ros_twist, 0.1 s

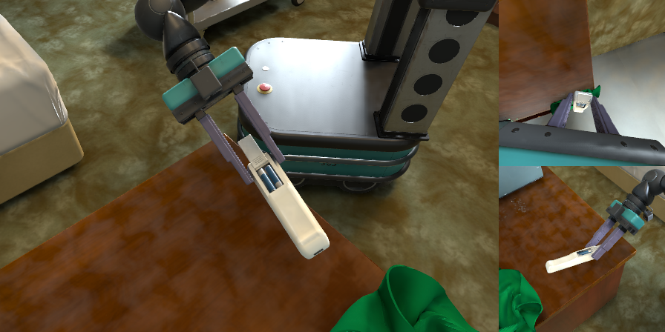R 215 630 92, -61 60 -52, -79 -46 40, 45. Camera 231 1012 561, 1 -63 -78, -100 -5 3

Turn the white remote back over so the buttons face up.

twist: {linear: {x: -0.034, y: 0.044, z: 0.071}, angular: {x: -0.88, y: 1.22, z: -0.79}}
gripper: {position: 0.039}
